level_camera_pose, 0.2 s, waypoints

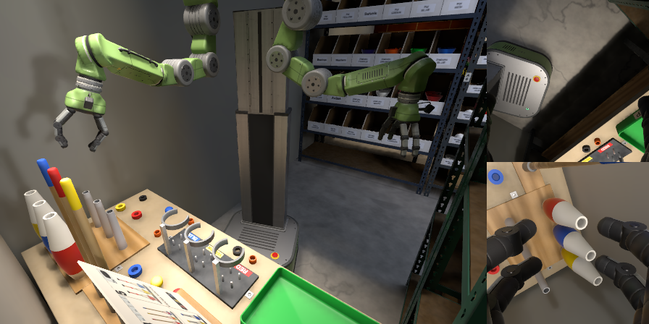R -470 240 627, -32 90 -30, -75 -43 -50, 49, tips 18 -33 147, 18 32 146, -18 32 146, -18 -32 146. L 521 357 789, 0 100 0, 0 0 -100, 126, tips 18 74 147, 18 -74 147, -18 -74 147, -18 74 147. Base. Camera 1341, -2 45 89, 100 5 0
R383560407468590470425457450049t500500500i500500500m500500500r500500500 L630589447500600500500500400126t500500500i500500500m500500500r500500500 B500500500

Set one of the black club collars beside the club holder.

R404544380466581453406470516049i500501500m500501500r500499500
